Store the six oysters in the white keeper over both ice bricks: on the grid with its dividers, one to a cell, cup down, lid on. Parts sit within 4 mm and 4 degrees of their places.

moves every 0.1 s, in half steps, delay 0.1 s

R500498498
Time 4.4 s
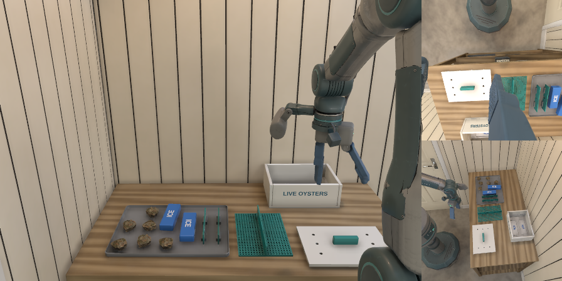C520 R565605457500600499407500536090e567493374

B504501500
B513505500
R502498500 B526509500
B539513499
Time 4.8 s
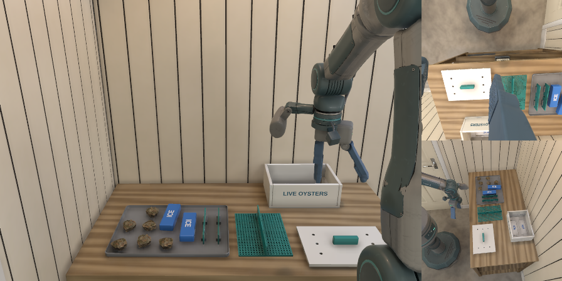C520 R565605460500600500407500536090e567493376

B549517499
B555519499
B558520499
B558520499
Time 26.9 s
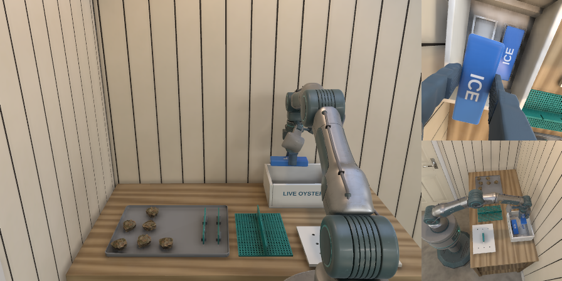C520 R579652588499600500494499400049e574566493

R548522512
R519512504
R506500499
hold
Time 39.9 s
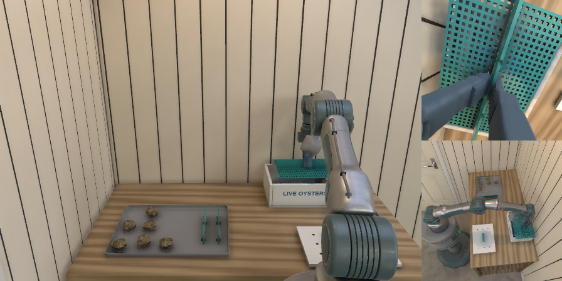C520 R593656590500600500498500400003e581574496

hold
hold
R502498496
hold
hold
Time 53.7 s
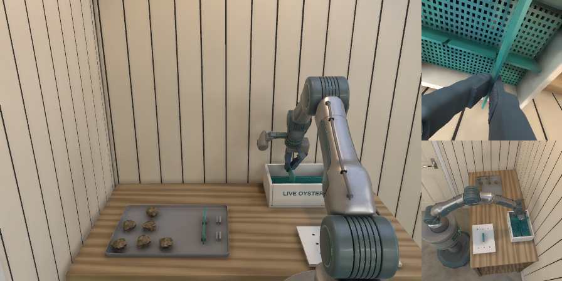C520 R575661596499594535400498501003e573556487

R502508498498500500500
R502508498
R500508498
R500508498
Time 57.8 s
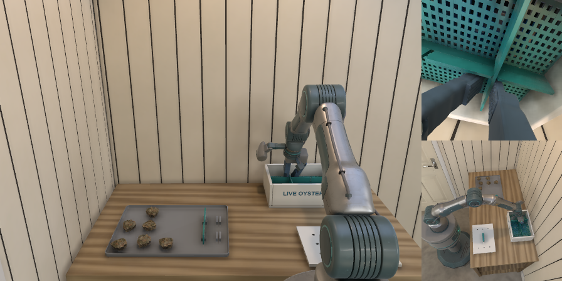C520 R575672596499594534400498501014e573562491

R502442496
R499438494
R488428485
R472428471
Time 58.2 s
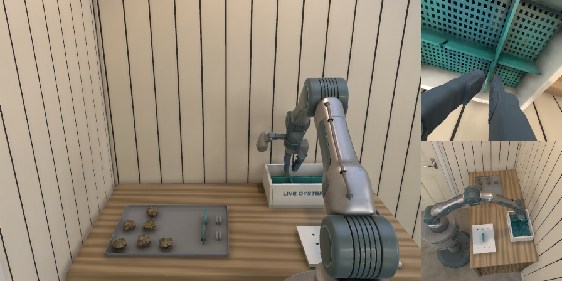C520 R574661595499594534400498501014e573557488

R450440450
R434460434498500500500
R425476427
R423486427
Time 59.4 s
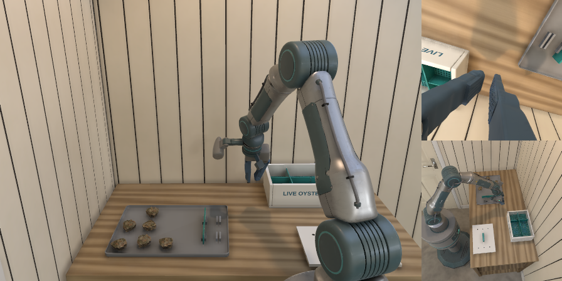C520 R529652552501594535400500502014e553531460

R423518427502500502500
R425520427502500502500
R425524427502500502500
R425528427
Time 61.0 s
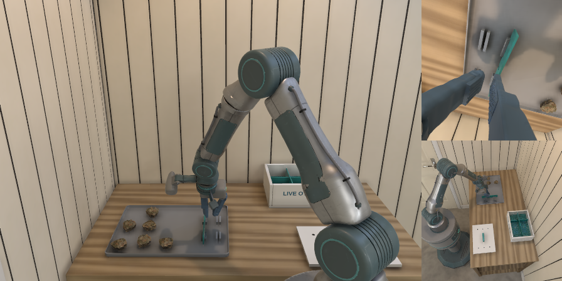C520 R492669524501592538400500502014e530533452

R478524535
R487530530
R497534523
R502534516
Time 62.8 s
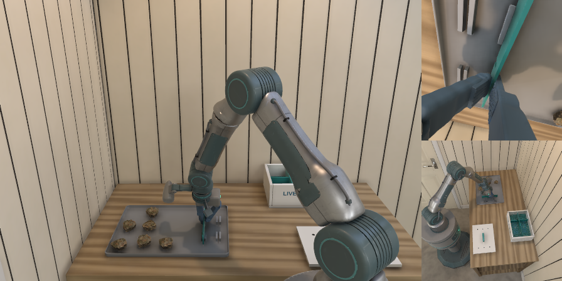C520 R488682535501592539400500502003e523546464

R504460498
R514438502
R530426513
R553426526
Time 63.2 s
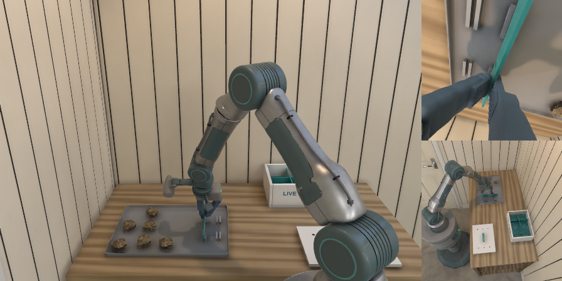C520 R489675536501592539400500502003e526542461

R575436537
R588448544
R592456547
R593462549
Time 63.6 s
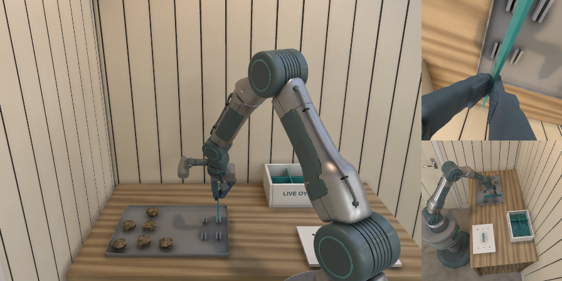C520 R503662543500592539400500502003e538535459

R595466549
R597470549
R597474549
R597478551
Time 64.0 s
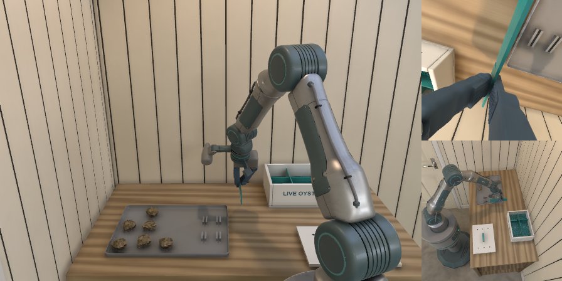C520 R523655555500592539400499502003e548533461

R597480551
R599482550
R599484550
R597488551
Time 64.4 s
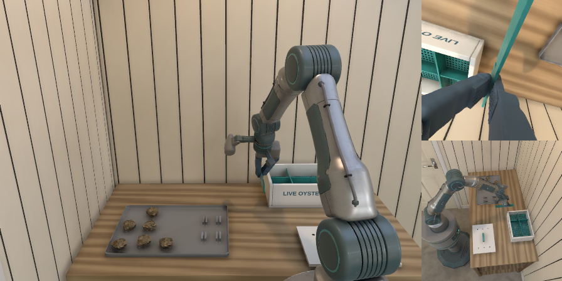C520 R544651566500592539400499502003e558534466

R597490551
R599492550
R599494550
R599496550
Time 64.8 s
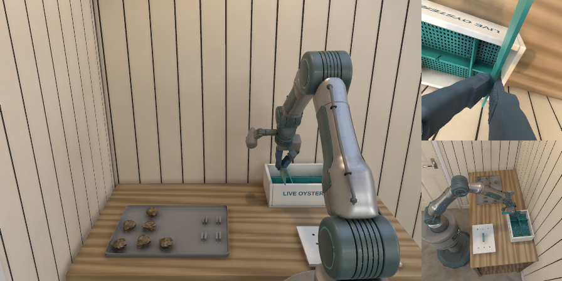C520 R565650578500592538400500502003e568538472

R599500550502500500500
R597508549
R590514546
R567520534
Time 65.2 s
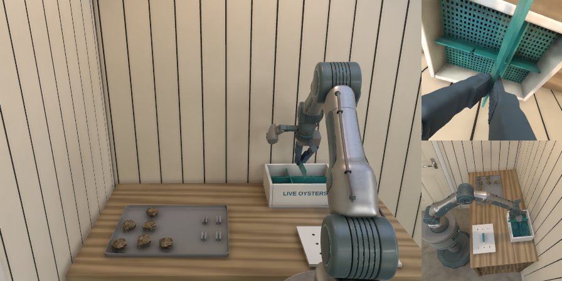C520 R586651590500592539400499501003e578547480

R543522519
R519512506
hold
R500496498
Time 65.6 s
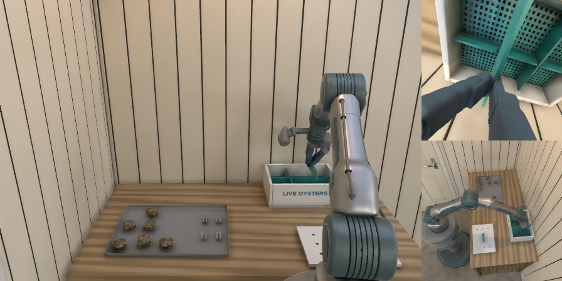C520 R596655595500592539400499502003e583554484

hold
R500498498
R498496500506500501500
R498496502512500503500
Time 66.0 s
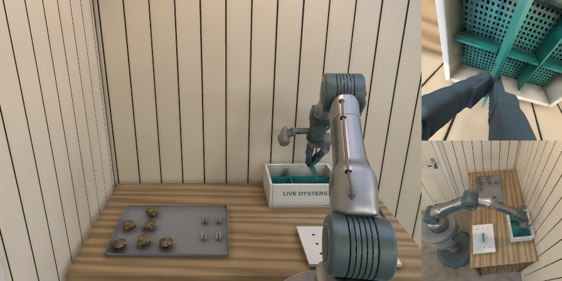C520 R596655596500592539400500502003e583554485

R500500500
R502506496
R501508494
R501506492
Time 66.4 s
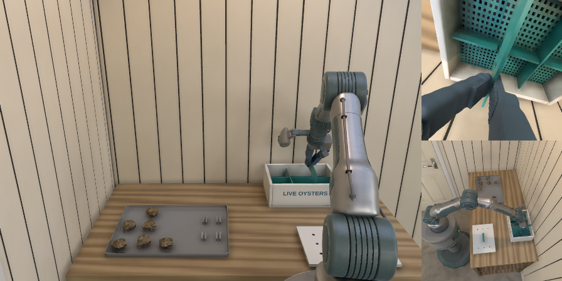C520 R596656596499590544400498502003e583553484

R501506494
R500506496498500500500
R500508498496500500500
R500508500496500500500
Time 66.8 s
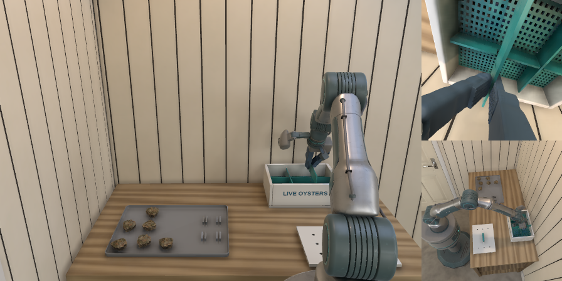C520 R596658595499590543400498502003e583553484

R502510498496500500500
R502508498496500500500
R500508498
R500508498498500500500
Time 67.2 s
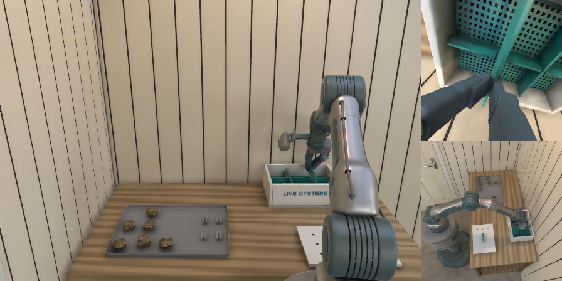C520 R596661596499591540400498502003e583556486

R500508498
R502508498
R502508498
R500508498
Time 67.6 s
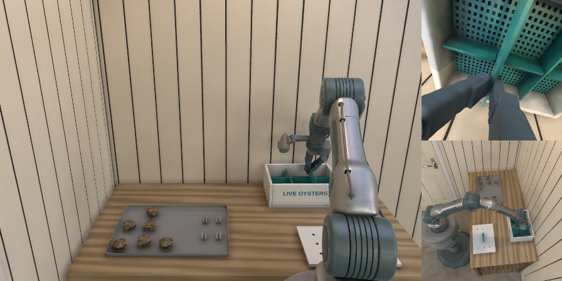C520 R596663596499592540400498502003e584557487

R500508498
R500508498
R502508498
R502508498
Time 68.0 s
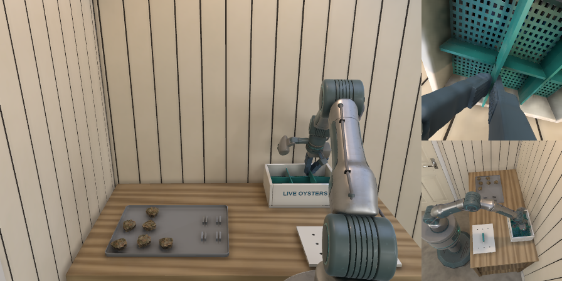C520 R596666596499592540400498502003e584558488

R502508498
R500508498
R500508498
R500508498
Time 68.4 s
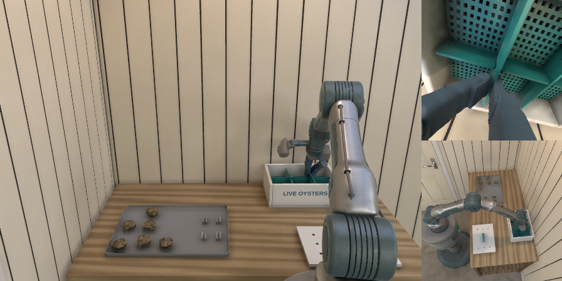C520 R596668596499592540400498502003e584560488

R500510498
R500510498
R500508498
R500508498
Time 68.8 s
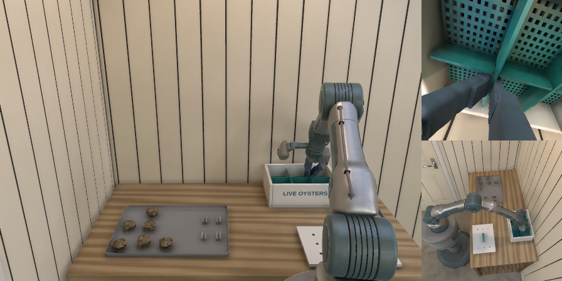C520 R596671596499592540400498502003e584561489

R500506498500500500500
hold
R500498498
hold
hold
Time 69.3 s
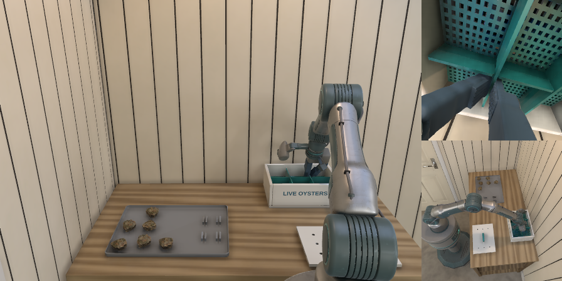C520 R596671596499592539400498502003e584562490

hold
hold
hold
R500496498
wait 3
R500496498500500500510
R500496498500500500508
hold
hold
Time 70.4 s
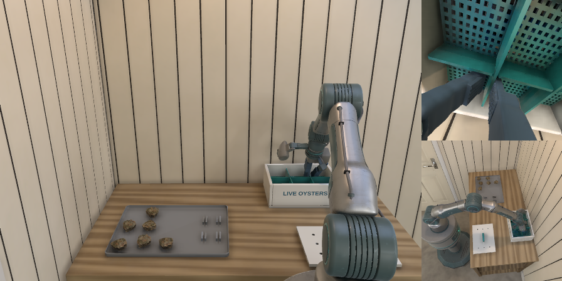C520 R596671596499592539400498502016e584561489

R502498496
R500498496
hold
hold
hold
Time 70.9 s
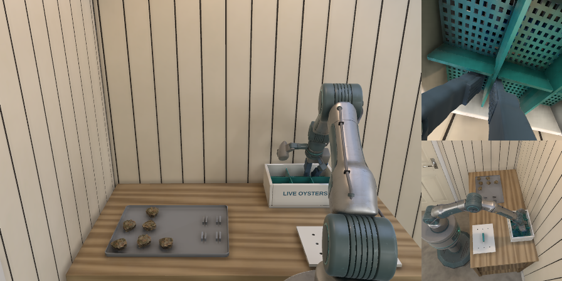C520 R596671596499592539400498502014e584561489

R500478498
R500458496
R500440496
R497434494
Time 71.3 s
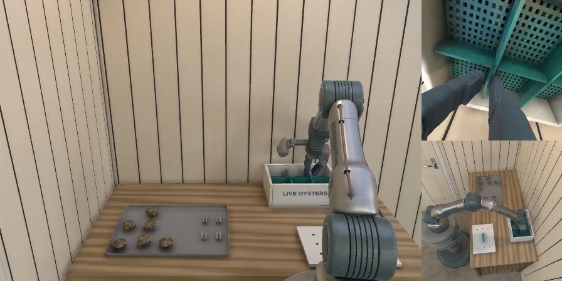C520 R595666596499592539400498502014e583559488

R482428484500496500500
R460428467500490500505
R429440444498482500500
R409456428498476498510
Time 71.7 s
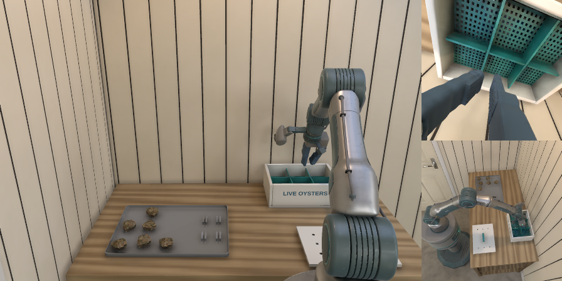C520 R589651591497592539400498497019e581550482

R396472422498470498500
R393484418498464500506
R393492416498460500500
R391496416496456500506
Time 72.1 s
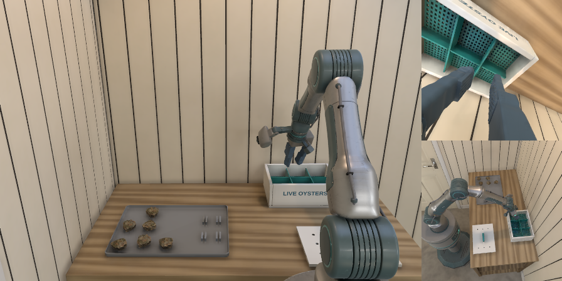C520 R567646575489592537404499473031e573537470

R391498416496452498500
R391502416498450500506
R391504416498450500500
R391506414498448500505
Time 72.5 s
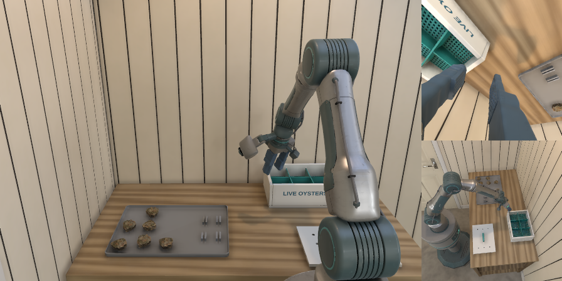C520 R544646557479593530419500442043e566530461

R391508414498446500500
R393512416498446500506
R393512416498448502500
R391514416498450502503
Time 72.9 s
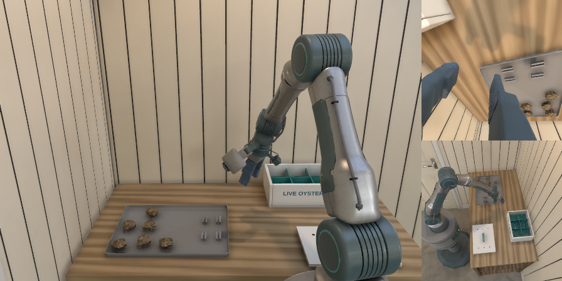C520 R521649539470593520447501416054e558527455

R393516416498452502500
R393518416498452502500
R395520416498456502500
R393522416500460502500
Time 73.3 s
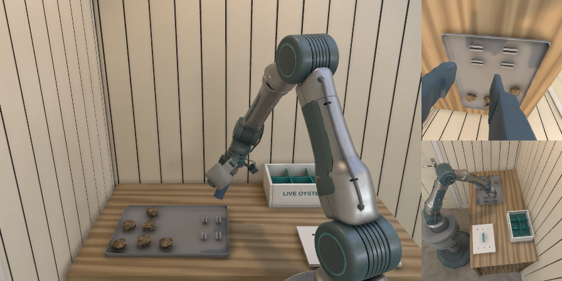C520 R498653522465593508479500402057e550526453

R395526416500464502500
R397528418498468502500
R402532423498476502500
R409536430498484502500
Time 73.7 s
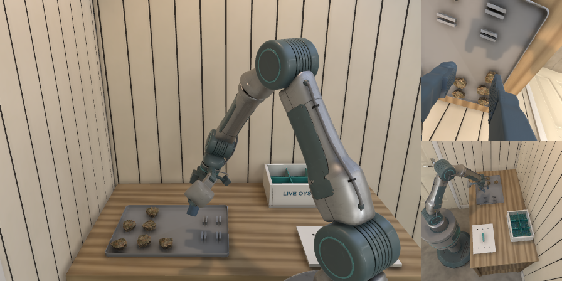C520 R476658504464593499504500400057e539529451

R433536448500492502500
R460532469
R484518486
hold
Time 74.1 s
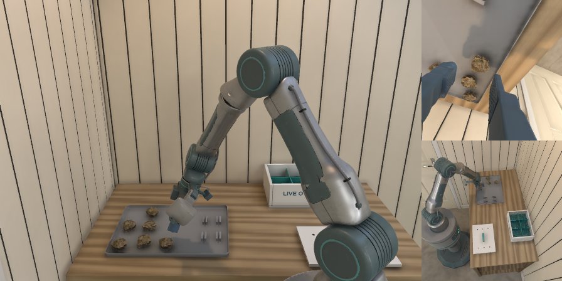C520 R464666495464593497509500400057e529532450

hold
hold
R494514499
R486532500
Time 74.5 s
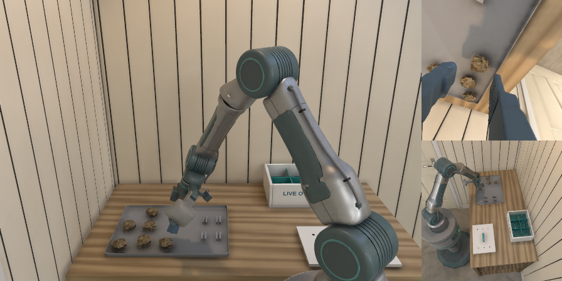C520 R464666495463593497509500400057e529533450

R480546500498500502500
R478550501
R482546500
R486538498
